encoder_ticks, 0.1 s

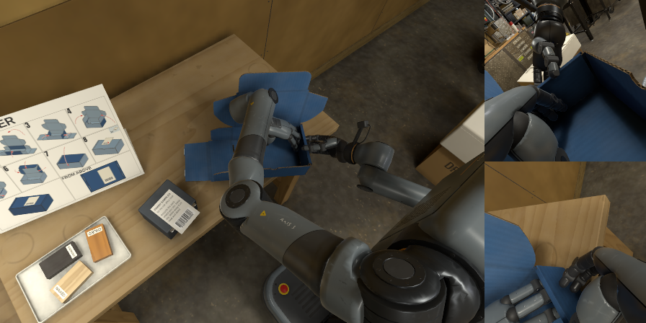R joints -31 12 -33 118 -22 -37 147, 444 -109 869, 71 66 -25, 32 -62 -72, 46, tips 7 18 122, 26 78 124, 6 83 125, -16 81 121. L joints 54 19 -62 63 100 -73 -83, 503 -47 825, -7 -6 -100, 56 82 -9, 96, tips 17 13 122, 29 -106 123, 6 -105 126, -18 -107 121. Torso joints 731. Base. Camera 200 406 1694, 34 -33 -88, -62 -78 5
1692,2186,1678,3394,1792,1627,3717,46,7,18,122,26,78,124,6,83,125,-16,81,121,2663,2259,1338,2770,3183,1221,1101,96,17,13,122,29,-106,123,6,-105,126,-18,-107,121,731,0,0,2048

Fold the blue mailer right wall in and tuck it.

1727,2249,1679,3408,1902,1625,3701,29,11,25,122,26,72,124,6,80,125,-16,81,121,2655,2266,1333,2802,3170,1248,1138,96,17,13,122,30,-106,123,6,-123,119,-18,-107,121,731,0,0,2048
